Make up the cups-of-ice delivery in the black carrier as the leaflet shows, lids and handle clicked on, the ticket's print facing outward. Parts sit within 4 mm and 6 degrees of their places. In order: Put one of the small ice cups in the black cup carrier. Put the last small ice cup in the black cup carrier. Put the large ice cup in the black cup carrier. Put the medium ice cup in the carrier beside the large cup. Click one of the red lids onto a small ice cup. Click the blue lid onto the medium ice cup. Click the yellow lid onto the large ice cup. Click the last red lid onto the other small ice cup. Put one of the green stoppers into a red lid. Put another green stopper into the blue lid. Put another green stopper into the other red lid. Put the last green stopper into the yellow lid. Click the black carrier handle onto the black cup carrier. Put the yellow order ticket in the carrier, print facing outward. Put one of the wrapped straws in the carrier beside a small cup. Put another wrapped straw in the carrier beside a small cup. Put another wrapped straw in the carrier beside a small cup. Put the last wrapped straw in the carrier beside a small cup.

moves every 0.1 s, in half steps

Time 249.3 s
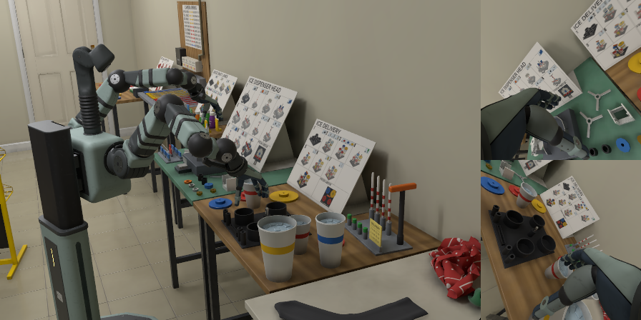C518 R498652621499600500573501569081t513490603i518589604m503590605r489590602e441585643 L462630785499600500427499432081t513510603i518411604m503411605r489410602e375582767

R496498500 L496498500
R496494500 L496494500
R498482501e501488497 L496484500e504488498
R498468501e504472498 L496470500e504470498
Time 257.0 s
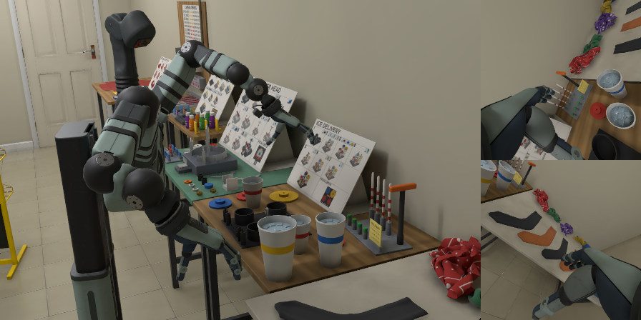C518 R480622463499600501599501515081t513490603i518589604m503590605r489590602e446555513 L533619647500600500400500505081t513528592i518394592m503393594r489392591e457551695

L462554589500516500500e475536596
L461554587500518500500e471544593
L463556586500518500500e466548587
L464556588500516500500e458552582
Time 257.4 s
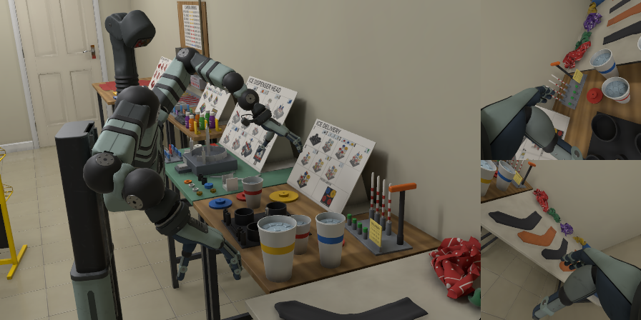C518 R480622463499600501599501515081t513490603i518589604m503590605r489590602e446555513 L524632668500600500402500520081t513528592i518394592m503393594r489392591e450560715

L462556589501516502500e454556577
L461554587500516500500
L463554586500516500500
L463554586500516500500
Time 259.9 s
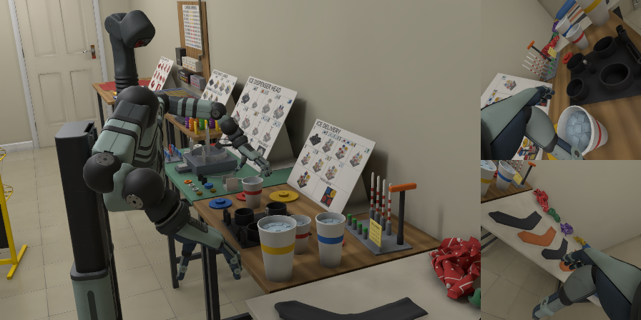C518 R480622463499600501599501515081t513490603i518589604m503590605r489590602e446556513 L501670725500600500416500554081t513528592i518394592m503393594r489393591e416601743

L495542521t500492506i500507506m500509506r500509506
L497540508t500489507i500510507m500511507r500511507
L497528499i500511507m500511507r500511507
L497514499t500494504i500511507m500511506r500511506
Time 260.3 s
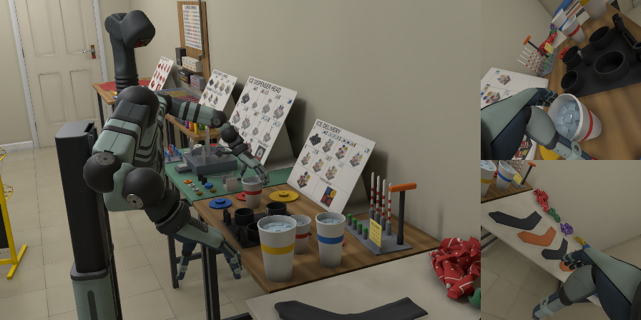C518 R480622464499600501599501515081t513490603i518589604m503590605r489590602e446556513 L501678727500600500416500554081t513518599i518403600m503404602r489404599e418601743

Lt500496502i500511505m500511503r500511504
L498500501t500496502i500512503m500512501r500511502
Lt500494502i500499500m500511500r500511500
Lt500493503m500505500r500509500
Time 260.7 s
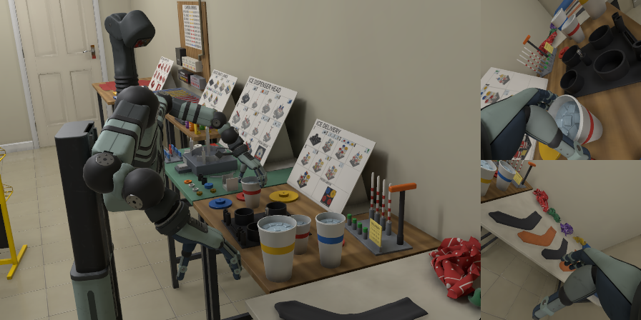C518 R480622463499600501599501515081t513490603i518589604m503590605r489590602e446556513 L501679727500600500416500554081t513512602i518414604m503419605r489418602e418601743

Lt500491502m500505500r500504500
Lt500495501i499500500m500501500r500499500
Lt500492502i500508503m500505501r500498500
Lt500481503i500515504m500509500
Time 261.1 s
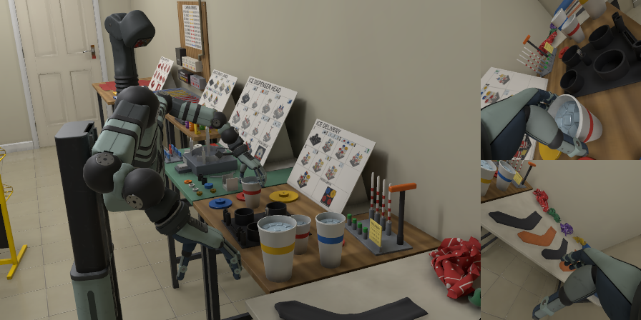C518 R480622464499600501599501515081t513490603i518589604m503590605r489590602e446556513 L501679727500600500416500554080t513507604i517410604m503419605r489421602e418601743

Lt500471502i500519504m500513499
Li499515503
Lt500466502i499518503m501518498r500502500
Lr500505500
L497486495500502500500r500505500
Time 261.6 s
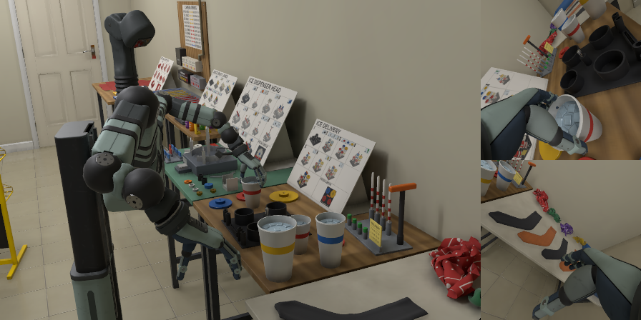C518 R480622464499600501599501515081t513490603i518589604m503590605r489590602e446556513 L501678727500600500416500554076t513506604i518415605m503420605r489423602e418601743

L495460485500510500500
L490442462500520500500r500504500
L483442430500528500500e497494499
L478452408500534500500
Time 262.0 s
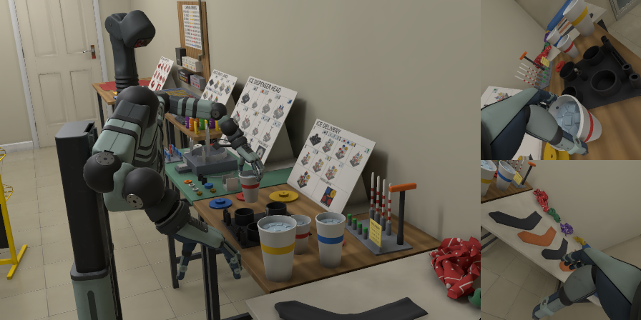C518 R480622464499600501599501515081t513490603i518589604m503590605r489590602e446556513 L498668716500600500425500567076t513506604i518415605m503421605r489424602e417600743

L474462399500536500500
L474466401500536500500
L476470404500534500500
L480482420498530501500
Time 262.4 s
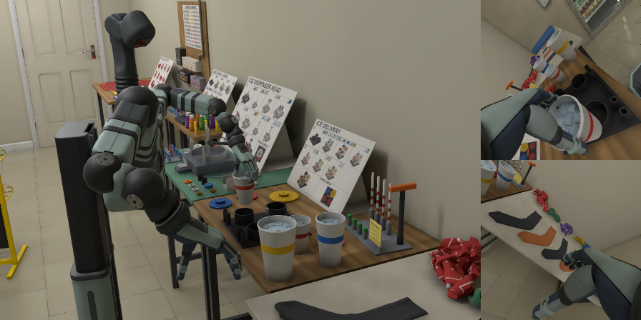C518 R480622463499600501599501515081t513490603i518589604m503590605r489590602e446556513 L494661696500600501445499583076t513506604i518415605m503421605r489424602e421593742

L485500445497522499500
L491510469497514499500
L494510488499508498500
L496506497500504500500t499466501i498516502r501504500
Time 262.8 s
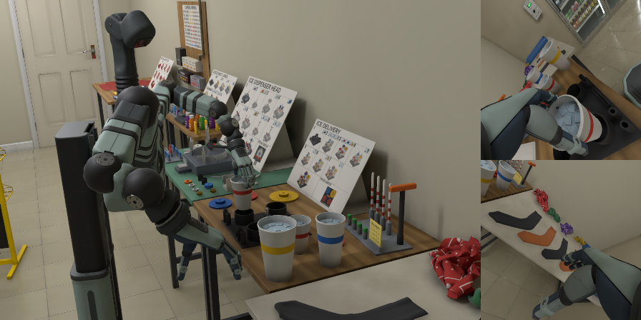C518 R480622463499600501599501515081t513490603i518589604m503590605r489590602e446556513 L492663689500600500453500588076t513506604i518415605m503421605r489424602e425590741

hold
hold
hold
L502518495501500502500
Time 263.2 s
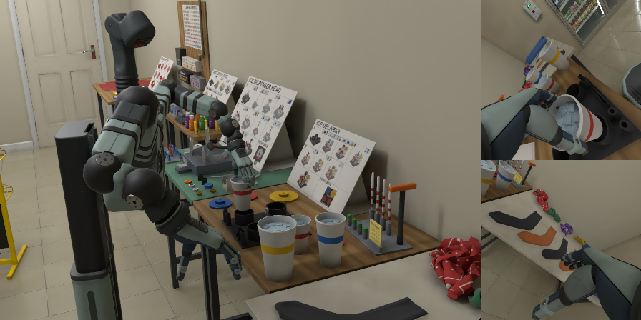C518 R480622463499600501599501515081t513490603i518589604m503590605r489590602e446556513 L492664689500600500453500588075t513506604i517416605m503421605r489424602e425590741

L504540491504500504500
L503550492
L501548497
L496540502
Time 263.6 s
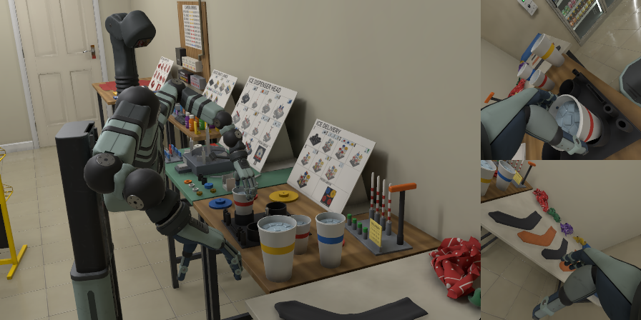C518 R480622463499600501599501515081t513490603i518589604m503590605r489590602e446556513 L493674688497600502454497589075t513506604i517416605m503421605r489424602e432589739

L495530503
L496518502
L497508499
L498508501t498467501i500513502
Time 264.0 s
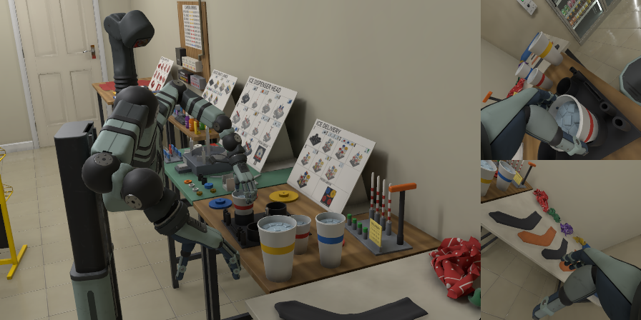C518 R480622463499600501599501515081t513490603i518589604m503590605r489590602e446556513 L493677688498600502453497588075t513506604i517417605m503421605r490425602e434590739

hold
L498508501
hold
Lt498475503i499509502m501513499
L498504501t499492502i500503501m500504500r500501500
L498498501t500500499i500500501m500499500r500499500
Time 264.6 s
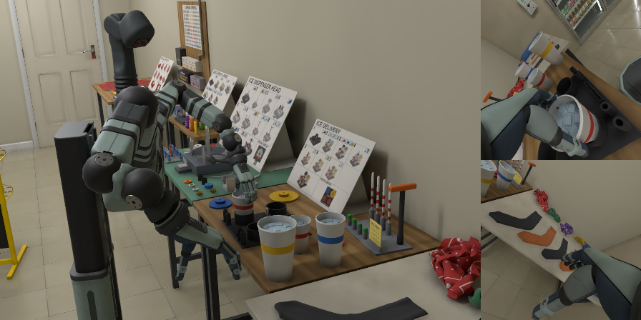C518 R480622463499600501599501515081t513490603i518589604m503590605r489590602e446556513 L493677688498600502453497588077t512508604i518416606m504421605r490425602e434590739

L498498501i500500501
L498498501t500499500i500501500m500499500r500499500
Lt500500499i500501500m500499500r500498500
L496492502t500502499i500499500m500497500r500496500
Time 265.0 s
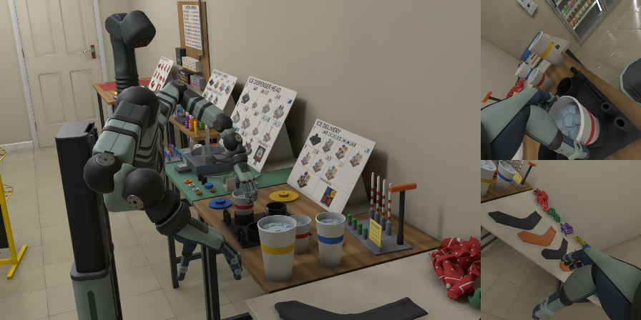C518 R480622463499600501599501514081t513490603i518589604m503590605r489590602e446556513 L493676688498600502454497588081t513510603i518414605m503420605r490424602e434590739

L496468502500502500500t501507496i500492496m500491500r500491500
L502444495500504500500t501513493i499486492m500485497r500489499
L525448469500510500500t500516490i499484491m500482492r500484496
L548468440500514500500t498513491i500487491r500483493
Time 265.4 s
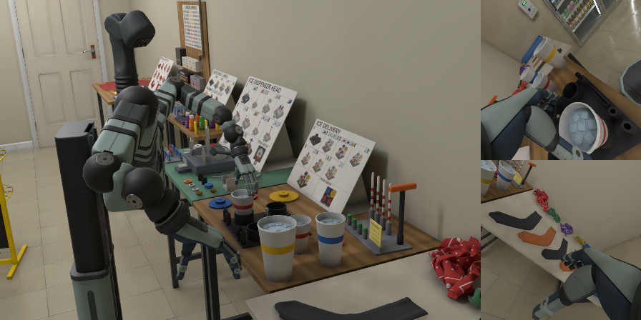C518 R480622464499600501599501515081t513490603i518589604m503590605r489590602e446556513 L495668685498600502457498590081t514523596i517403600m503406603r490411601e435585738

L562490419500516500500t499508493i500490493m500488492r500483491e599474452
L568500412497514499500t500504496m500492495r500489493
L566504413497514499500r500493495
L564502414499516498500t501500500m500498498
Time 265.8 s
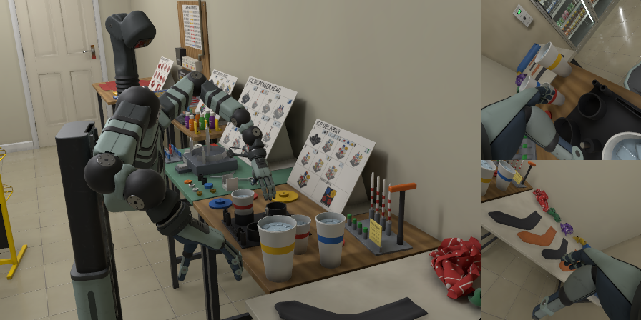C518 R481622463499600501599501515081t513490603i518589604m503590605r489590602e446556513 L510667667498600501467498594081t513531589i518394593m503394595r489394592e456581726

L564502414499516498500t500499501m500499499
L563504412497514499500t500498502r500499499
L564504414496514497500t499498502
L565504416498514496500
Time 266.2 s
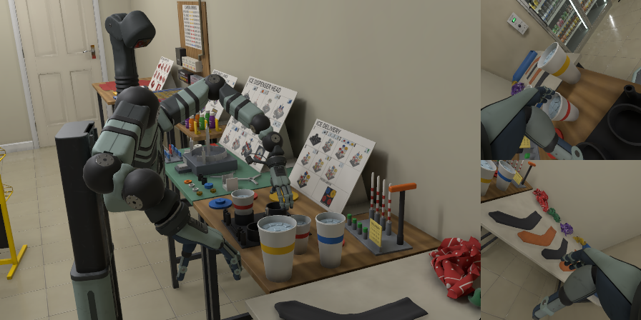C518 R480622463499600501599501515081t513490603i518589604m503590605r489590602e446556513 L524668648498600501478499598081t513529591i518393593m503393594r489392591e473583709

L559502425499512498500
R496498502 L547502438499510498500
L529500460499508498500
L514500479
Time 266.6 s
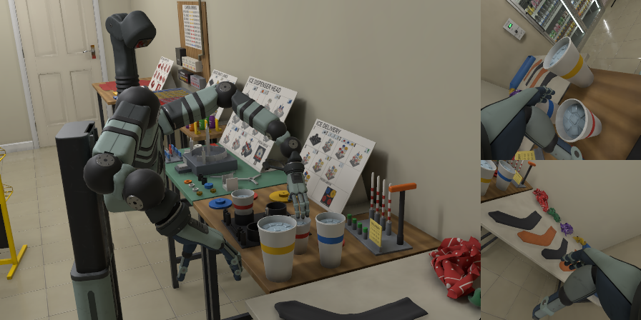C518 R480623463499600501599501515081t513490603i518589604m503590605r489590602e446556513 L534669634499600500486500599081t512528592i518393593m503393594r489392590e482586695

L505498493
L503498496
hold
hold
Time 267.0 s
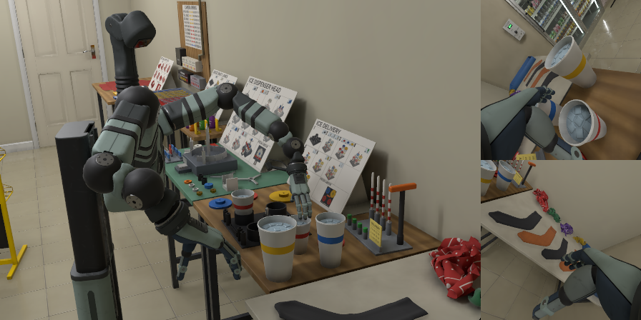C518 R480622463499600501599501515081t513490603i518589604m503590605r489590602e446556513 L535669633499600500486500599081t512528592i518393593m503393594r489392590e483587693

hold
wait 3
L497500504
hold
hold
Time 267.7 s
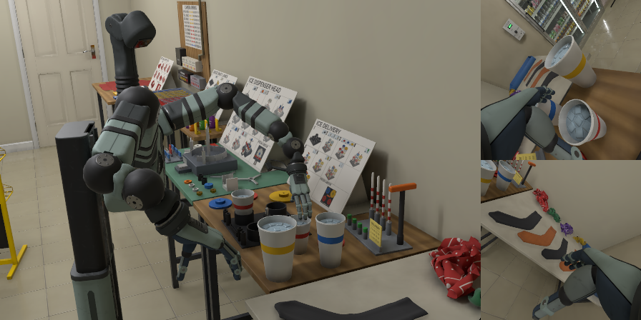C518 R480622463499600501599501515081t513490603i518589604m503590605r489590602e446556513 L535669633499600500486500599081t512528592i518393593m503393594r489392590e483587694

hold
L496518502499502498500t500497503i500505504m500503503r500503503
L496538502t500493505i500509506m500507505r500507505
L498546501t500490507i500511508m500510507r500510507
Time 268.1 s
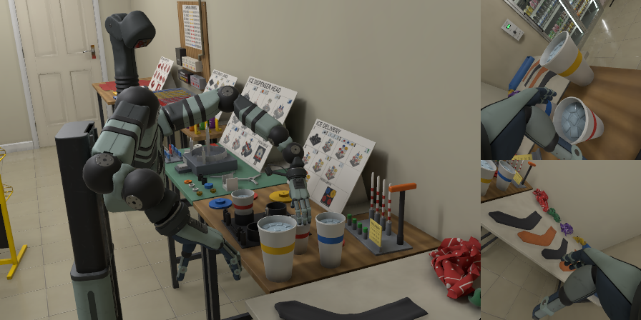C518 R480622463499600501599501515081t513490603i518589604m503590605r489590602e446556513 L535674633500600500487500599081t512524595i517399597m503397597r489397594e483589693

L500538500t500490506i500511507m500511507r500511507e509532495
L498524501i500511506m500511507r500511507
L496512502t500495502i500512504m500512504r500511505
Lt500496502i500503501m500512502r500512503
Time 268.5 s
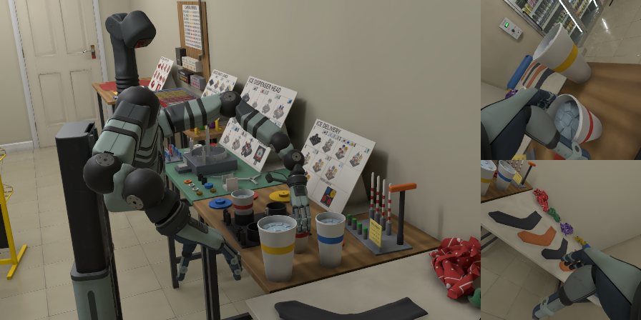C518 R480622463499600501599501515081t513490603i518589604m503590605r489590602e446556513 L535679633500600500487500599081t512515601i517413605m503411605r489410602e485594693

Lt500494503m500512501r500512501
Lt500494503m500506500r500511500
Lt500492502i500498499m500505500r500504500
Lt500496501i500501500m500501500r500499500
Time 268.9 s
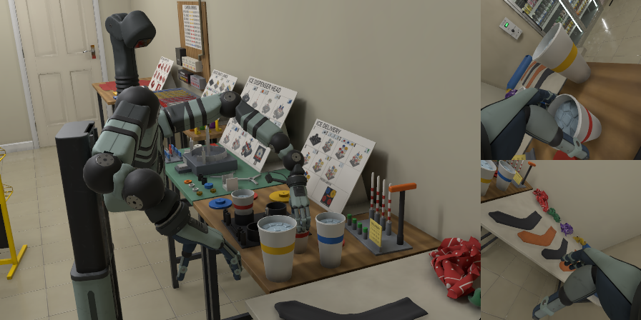C518 R480622463499600501599501515081t513490603i518589604m503590605r489590602e446556513 L535679633500600500487500599081t512509603i518410603m503418605r490421602e485594693

Lt500485503i500508502m500506500
Lt501474503i500515504m500511500
Lt501470502i500517504m500513500
Lt501469501i499519503m501519498
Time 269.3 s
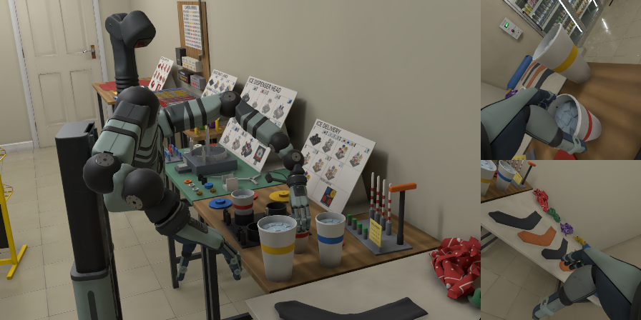C518 R480622463499600501599501515081t513490603i518589604m503590605r489590602e446556513 L535679633500600500487500599075t513504605i518413605m503418605r489419602e485594693

Lt500469501i499521503m501520498r500504500
L497496504r500506500
L489472510
L476446519
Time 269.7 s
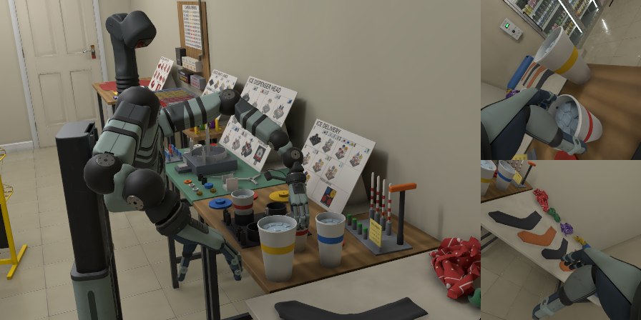C518 R480623463499600501599501515081t513490603i518589604m503590605r489590602e446556513 L534675634500600500487500599075t513505604i518416605m503420605r489423602e484592694

L451440536
L425448556
L414458566
L414464568e434468578
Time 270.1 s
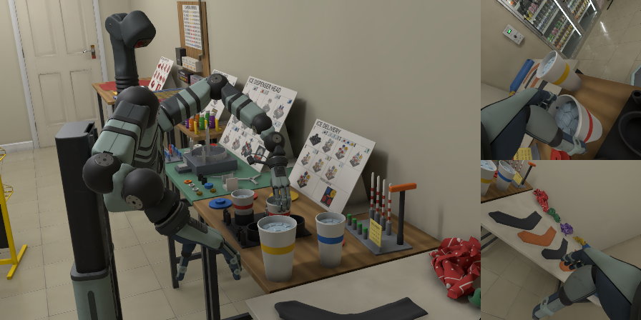C518 R480622463499600501599501515081t513490603i518589604m503590605r489590602e446556513 L519665645500600500487500599074t513505604i518416605m503420606r489423602e474581708

L414470566500500500500
L421474560
L439490547
L460508532
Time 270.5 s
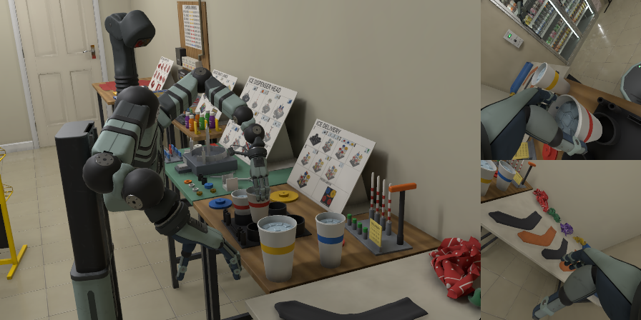C518 R480622463499600501599501515081t513490603i518589604m503590605r489590602e446556513 L505662656501600500487500599074t513505604i518416605m503420606r489423602e459577721

L480514517t500467501i499517502r501504500
L491508509
L496504504
L496500502
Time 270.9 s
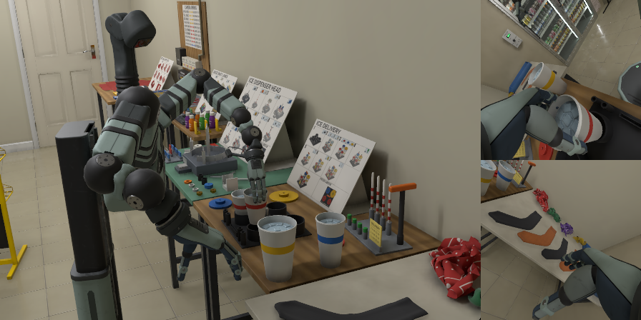C518 R480623463499600501599501515081t513490603i518589604m503590605r489590602e446556513 L503664658500600500487500599074t512505604i518417605m503420606r490423602e458578723

hold
hold
L498518492
L499536485
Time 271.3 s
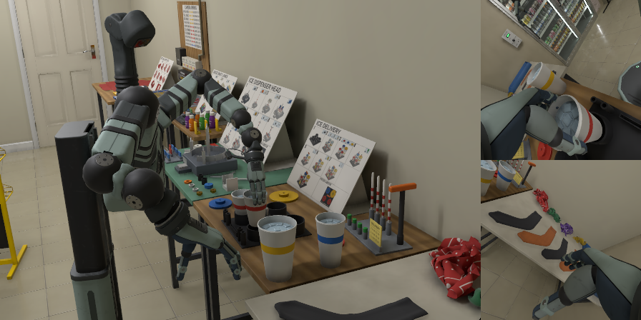C518 R480622463499600501599501515081t513490603i518589604m503590605r489590602e446556513 L503667657500600500487500599074t512505604i518417605m503420606r490423602e459579723

L499546489499500498500
L499546498
L497540504
L496530502
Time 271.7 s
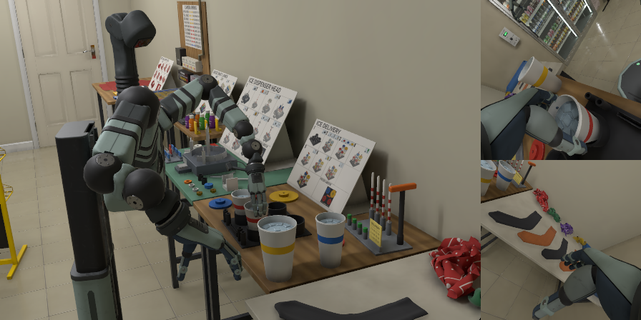C518 R480622463499600501599501515081t513490603i518589604m503590605r489590602e446556513 L503676656501600500487500599074t512505604i518417605m503420606r490423602e463584721

L496518502
L498508501
Li498515502m501517498
hold
hold
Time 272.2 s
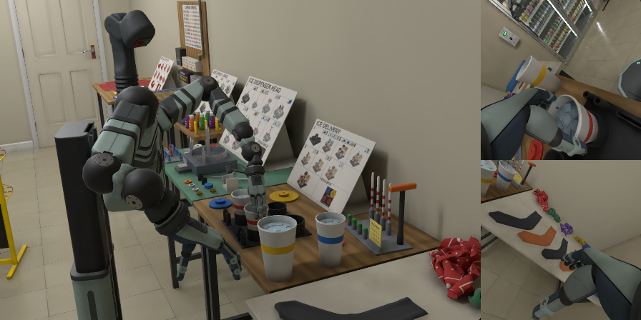C518 R480622463499600501599501515081t513490603i518589604m503590605r489590602e446556513 L503677656501600500487501599074t512506604i518417605m503421605r490424602e464585721

L498500501t500484503i499508502m501509500r500502500
L496498502t499500500i501500500m500501500r501500500
L496496502t500500501m500499500r500499500
Lt500499500i500501500
Li499500501m500499500r500499500
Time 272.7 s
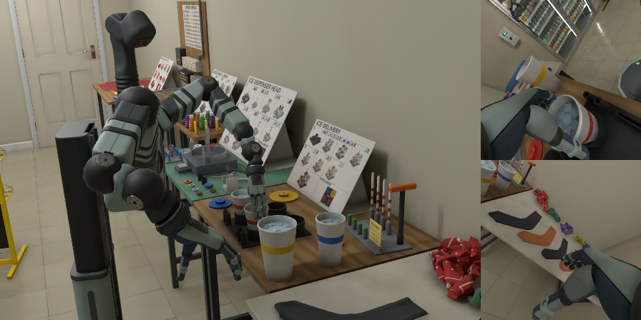C518 R480622463499600501599501515081t513490603i518589604m503590605r489590602e446556513 L503677656501600500487500599081t512510603i518415605m503419606r490422602e464585721

L498492501498500501500t500497501i499500501m500499500r500498500
L498470501495496503500t500501500i500497499m500495500r500494500
L499446503491492505500t501505498i500493497m500490499r500490500
L497432504485484510500t501510495i500488494m500487496r500485497e463492528
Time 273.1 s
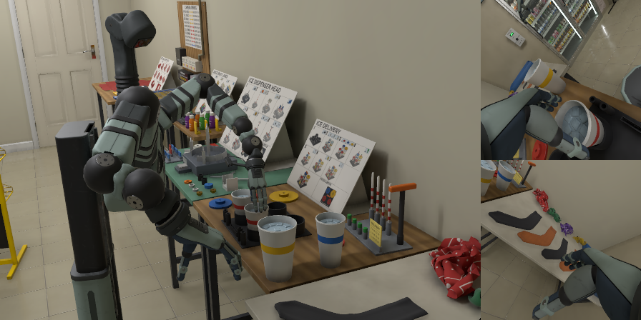C518 R480622463499600501599501515081t513490603i518589604m503590605r489590602e446556513 L503669656498600495483505598081t513512603i518412605m503411605r490414602e461582723

L498428505479478515500t500510494i500489493m500487494r500486495
L501428506475476517500t498510494i500487492m500488493r500486493
L501428506474476515500t499510493i500487490m500489492r500488492
L500430504474476515500t500510492i500487490m500489492r500488491
